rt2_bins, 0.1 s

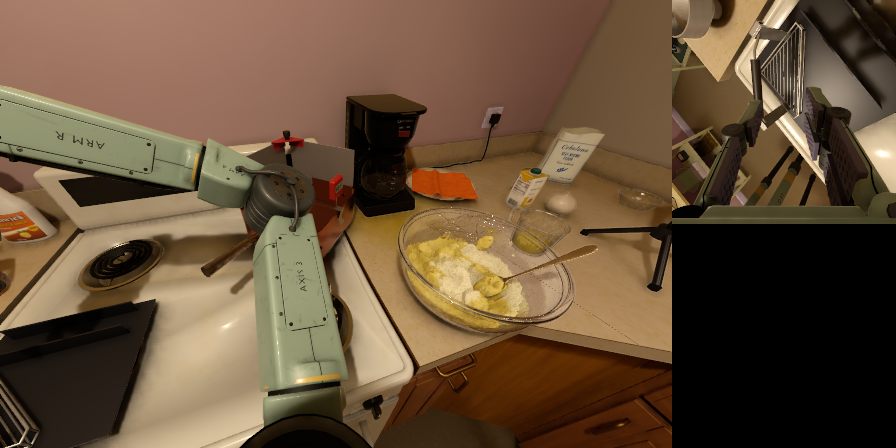R 517 375 1107, -28 35 -89, 64 -63 -45, 40. Base. Camera 238 -25 1360, 75 -23 -62, -30 -95 0

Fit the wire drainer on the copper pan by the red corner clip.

0 121 137 123 129 132 130 170 128 128 128
